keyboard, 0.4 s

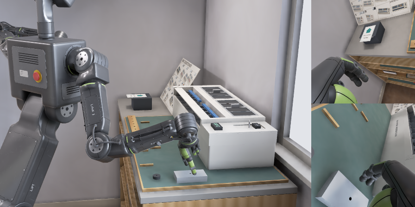R 130 578 1283, 31 95 4, -14 0 99, 67, tips 15 5 125, 24 87 126, 7 88 125, -9 40 66, -21 39 60. L -388 390 1975, 0 100 1, -60 1 -80, 47, tips 15 -16 125, 24 -78 126, 6 -78 126, -10 -40 66, -21 -39 59. Base. Camera 639, 0 26 97, 100 -1 0

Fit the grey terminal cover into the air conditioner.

R> a3 f13 s2 x7 thumb 0 4 -1 index 0 -3 -1 middle 0 -6 0 L> x1
